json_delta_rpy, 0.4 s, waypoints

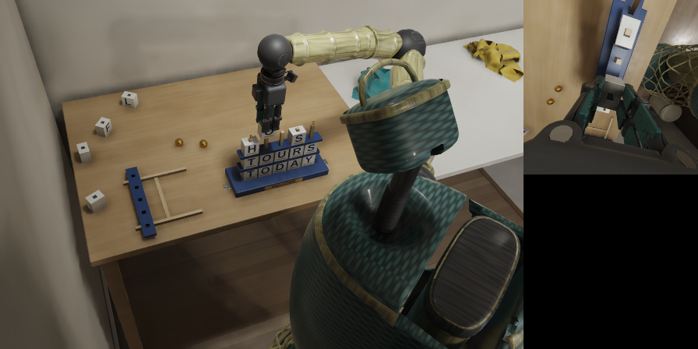R 505 -253 245, 0 0 -100, -85 53 0, 31. Base. Camera -58 623 1178, 36 -56 -75, -80 -60 6

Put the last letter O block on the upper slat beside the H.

{"arm": {"position": {"x": -0.6, "y": 0.0, "z": -7.0}, "rotation": {"roll": -0.1, "pitch": -0.2, "yaw": 0.1}, "grip": 0.19}}
